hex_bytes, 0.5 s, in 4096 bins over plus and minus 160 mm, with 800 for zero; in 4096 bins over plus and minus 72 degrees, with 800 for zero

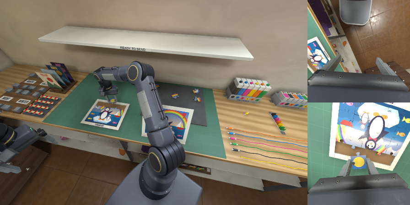R -300 613 559, 1 100 0, -99 1 -14, 44. L -424 435 129, 0 100 0, -60 0 -80, 110. Base. Head -53 49. Camera 675, 0 75 66, 100 0 0

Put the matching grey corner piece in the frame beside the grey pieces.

732CC88DC8017FC9D4AF4800804800800800800000800800800800800
